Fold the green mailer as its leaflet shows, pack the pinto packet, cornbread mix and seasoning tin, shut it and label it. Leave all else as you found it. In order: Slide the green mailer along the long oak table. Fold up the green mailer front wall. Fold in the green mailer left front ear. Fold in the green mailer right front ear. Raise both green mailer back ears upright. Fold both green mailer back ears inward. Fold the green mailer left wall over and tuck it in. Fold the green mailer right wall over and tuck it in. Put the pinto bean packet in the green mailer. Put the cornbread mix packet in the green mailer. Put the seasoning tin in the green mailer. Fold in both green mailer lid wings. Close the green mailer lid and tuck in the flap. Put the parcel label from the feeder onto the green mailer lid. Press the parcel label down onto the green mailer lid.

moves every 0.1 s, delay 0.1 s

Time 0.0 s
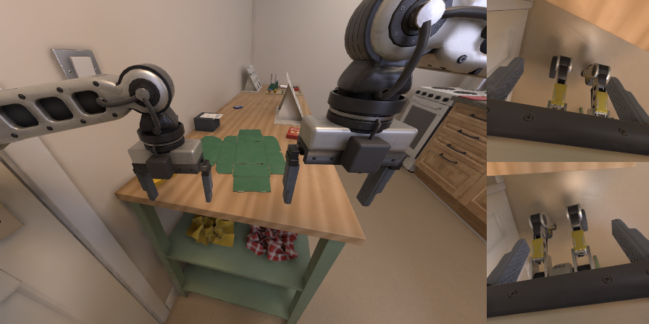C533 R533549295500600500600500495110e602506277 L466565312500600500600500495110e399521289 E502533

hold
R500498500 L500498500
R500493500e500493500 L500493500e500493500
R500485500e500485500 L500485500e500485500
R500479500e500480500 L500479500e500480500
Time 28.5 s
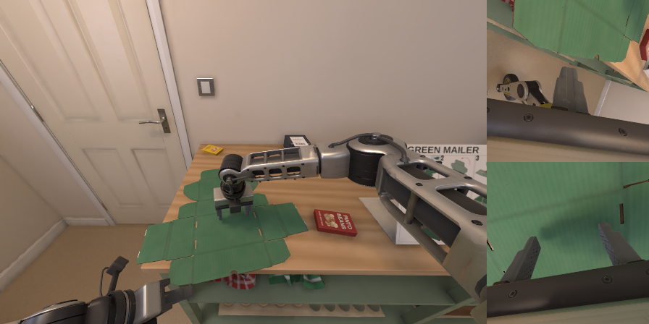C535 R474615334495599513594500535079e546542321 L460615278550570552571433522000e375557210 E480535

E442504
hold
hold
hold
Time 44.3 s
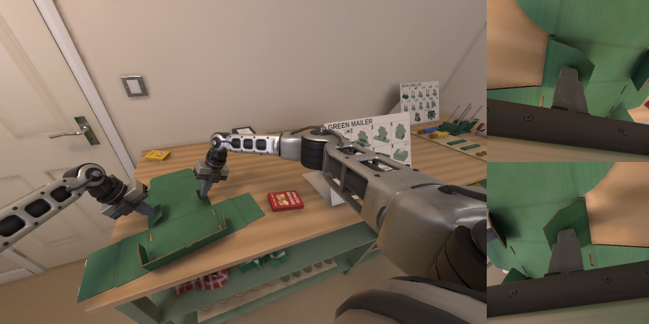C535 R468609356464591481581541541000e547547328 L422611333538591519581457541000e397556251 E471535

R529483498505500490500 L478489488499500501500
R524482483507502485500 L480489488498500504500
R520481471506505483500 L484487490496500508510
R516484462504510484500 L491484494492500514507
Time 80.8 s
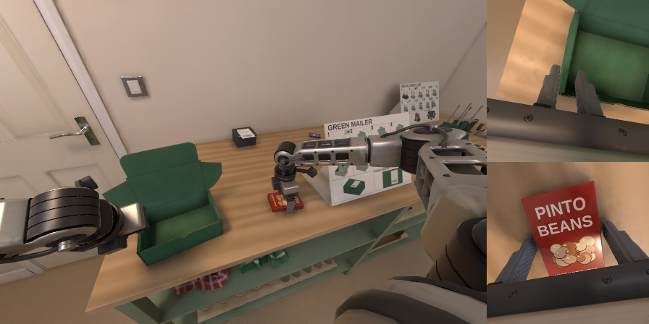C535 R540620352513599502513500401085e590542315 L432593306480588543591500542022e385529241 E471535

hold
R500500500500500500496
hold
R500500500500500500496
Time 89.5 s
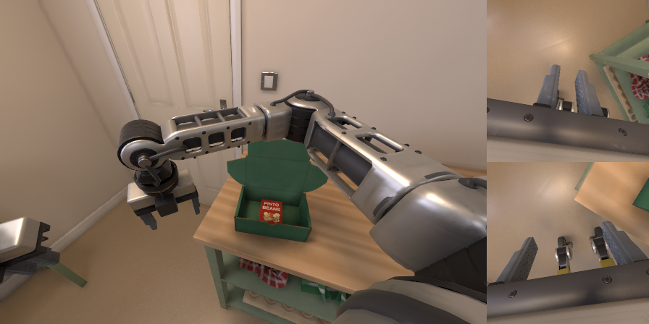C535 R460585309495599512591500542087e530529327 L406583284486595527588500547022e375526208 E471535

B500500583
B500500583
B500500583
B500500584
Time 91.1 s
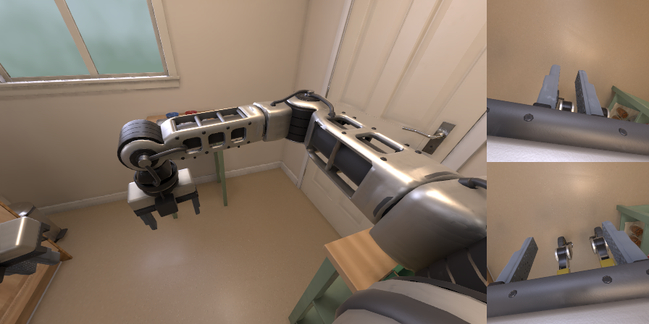C535 R460585309495599512591500542087e530529328 L406583284486595527588499547022e375526208 E471535

B500500546
B500500541
B500500535
B500500530
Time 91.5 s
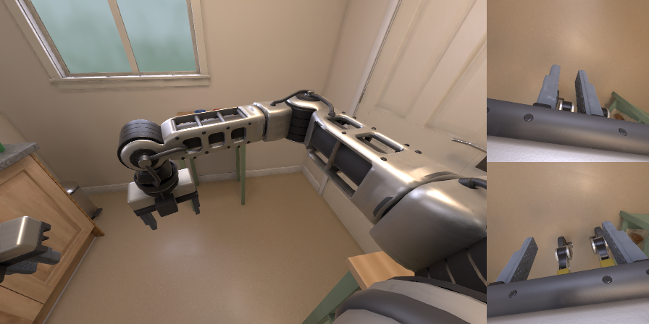C535 R460585309495599513591500542087e530529328 L406583284486595527588499547022e375526208 E471535

L501500500 B500500524
R501500501 B500500518
B500500512
L500500501 B500500507
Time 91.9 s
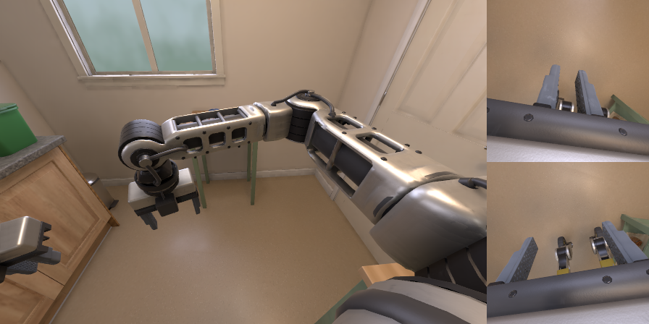C535 R460585309495599513591500542087e531529328 L406583284486595527588500547022e375526208 E471535

B501500501
B504500495
B508500490
B512500485
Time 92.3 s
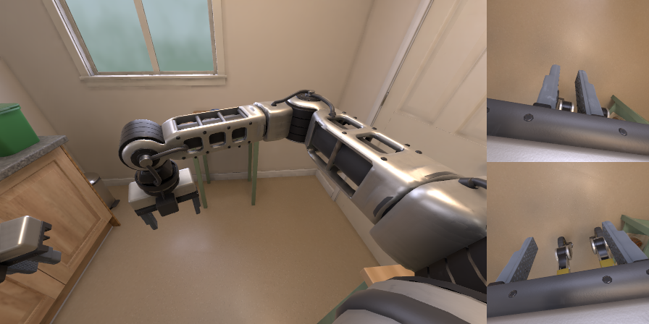C535 R460585309495599513591500542087e530529328 L406583284486595527588500547022e375526208 E471535

B517500479
L501500501 B521499474
R500500501 B525499469
R501500501500501500500 B529499465
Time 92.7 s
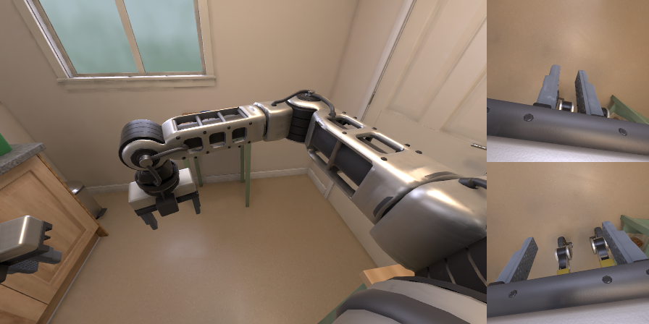C535 R460585309495599513591500542087e530529328 L406583284486595527588500547022e375526209 E471535

B532499460
B536499455
L500500501 B540498451
B543498447
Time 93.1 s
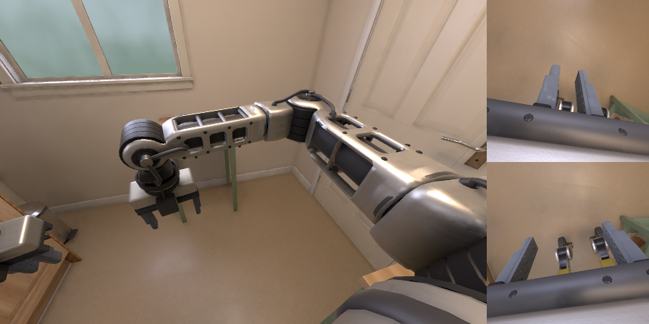C535 R460585310495599513591500541087e531529328 L406583285486595527588500547022e375526209 E471535

B546498443
B549497439
B552496435
B555496432
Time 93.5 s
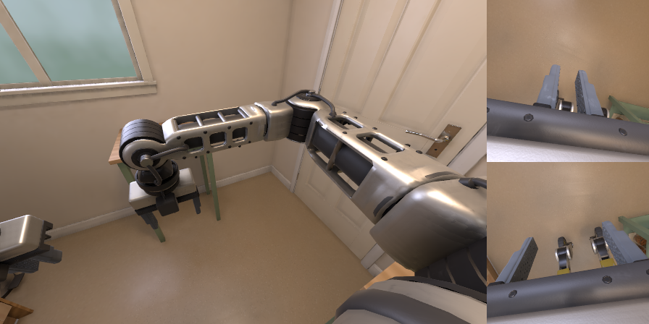C535 R460585309495599513591500541087e531529328 L406583285486595527588500547022e375526209 E471535

B557497429
B559496426
L500500500500501500500 B561496424
R501500501 L501500501 B563495422
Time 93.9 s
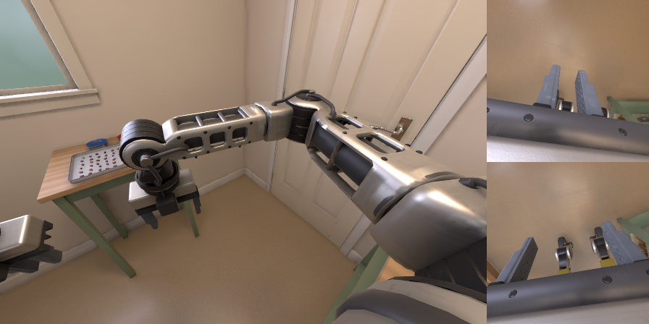C535 R460585309495599513591500541087e531529328 L406583285486595527588500547022e375526209 E471535

B565495420
B566495419
B566495418
R501500500 B567495416
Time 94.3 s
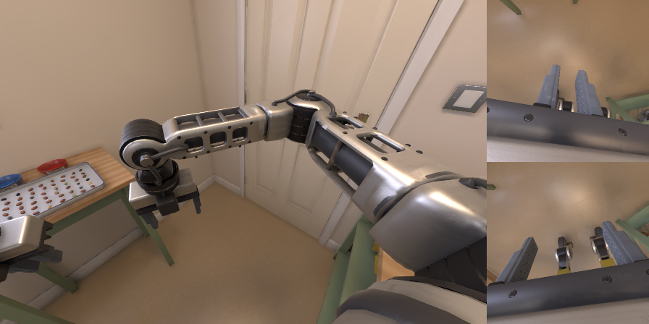C535 R460585310495599513591500541087e531529328 L406584285486595527589499547022e376526209 E471535

B568495415
B568495416
B567495416
B567494416
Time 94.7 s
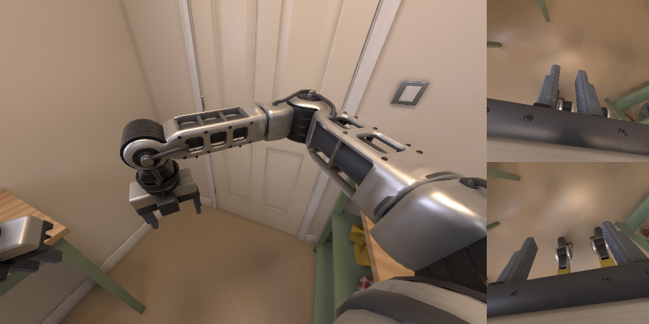C535 R460585310495599513591500541087e531529328 L406584285486595527589500547022e376526209 E471535

B567494417
B566495418
B565496419
B563496421
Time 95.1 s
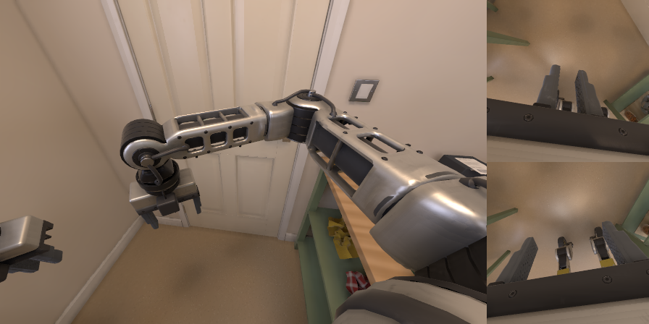C535 R460585310495599513591500541087e531529328 L406584285486595527589500547022e376526209 E471535

B562496424
B560496426
R500500500 B558496428
B555496431
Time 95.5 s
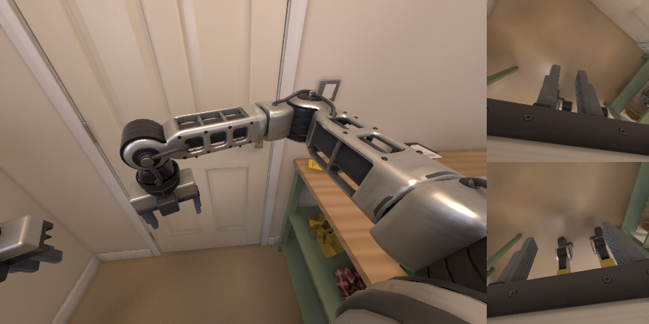C535 R460585310495599513591500541087e531529328 L406584285486595527589500547022e376526209 E471535

B553496434
B550497438
B547498442
B544498445
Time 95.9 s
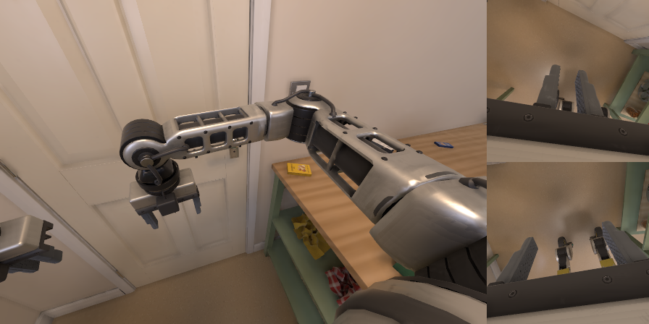C535 R460585309495599512591500541087e531529327 L406584285486595527588500547022e375526209 E471536

B541498449
B537498454
B533499458
B530499463
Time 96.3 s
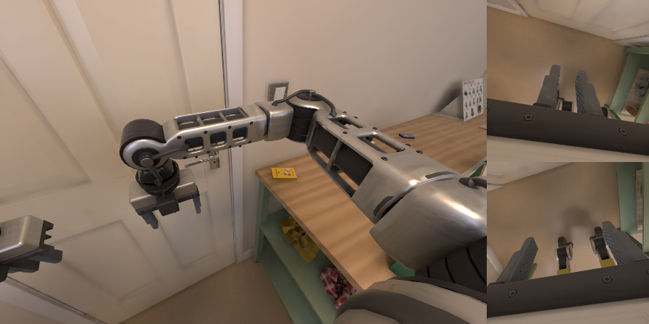C535 R460585309495599512591500541087e531529327 L406584285486595527588500547022e375526209 E471536

B526499468
L500500499 B522500473
R500500499 B518500478
L499499499500499500500 B514500483
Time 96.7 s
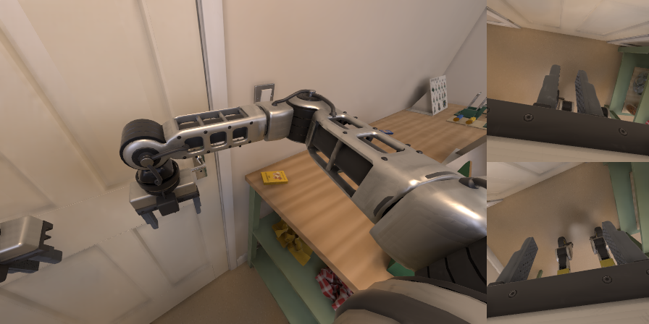C535 R460585309495599513591500541087e530529327 L406584284486595527588500547022e376526207 E471535

R499500499 L499500499 B510500488
B505500493
L500500499
hold
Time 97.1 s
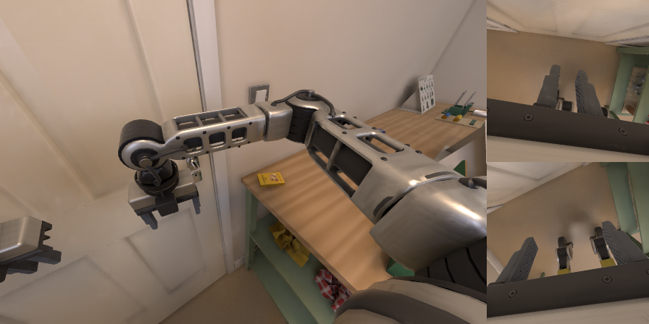C535 R460585309495599513591500541087e530529327 L406584284486595527588500547022e375526208 E471536

hold
hold
R504501504499507501500
R510501507499515502500
